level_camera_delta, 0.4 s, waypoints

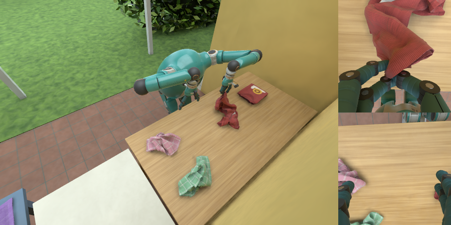R 147 760 727, 0 100 0, 80 0 60, 126, tips 0 -75 146, 12 74 147, -12 74 147. L 424 807 881, 0 100 0, -81 0 -58, 0, tips 0 -1 143, 12 -14 146, -12 7 141. Base. Camera 1763, 2 76 65, 100 -2 0

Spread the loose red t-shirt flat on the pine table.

L510473493493500498500t500476483i500524488m500512492
